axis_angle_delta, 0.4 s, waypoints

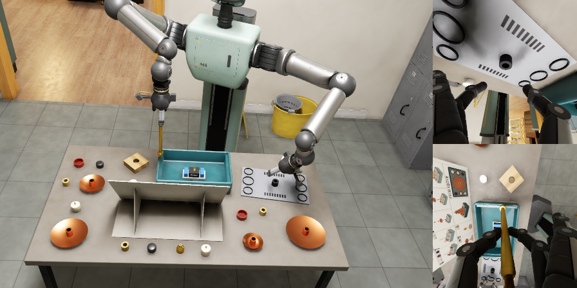R 482 -110 279, 0 -1 -100, -89 -46 0, 7, tips 0 -13 144, 23 86 141, 0 11 146, -23 85 142. L 373 397 89, -38 -34 -86, 66 -75 0, 63, tips 0 41 145, 23 -100 131, 0 -40 147, -23 -102 129. Base. Camera 1630 401 1245, -74 -17 -65, -30 95 9

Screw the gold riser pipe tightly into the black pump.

right position: -1.4 11.3 0.0; rotation: -0.04 0.02 1.00 6.0; gripper: 0.0; thumb: 0.0 1.9 -1.0; index: 0.0 -0.5 0.2; middle: 0.0 -3.1 -1.8; ring: 0.0 -0.5 0.3
left position: 0.0 0.0 0.0; gripper: 6.4; thumb: 0.0 0.0 0.0; index: 0.0 -0.2 -0.2; middle: 0.0 0.0 0.0; ring: 0.0 -0.1 0.0
base: 0.0 0.0 0.0
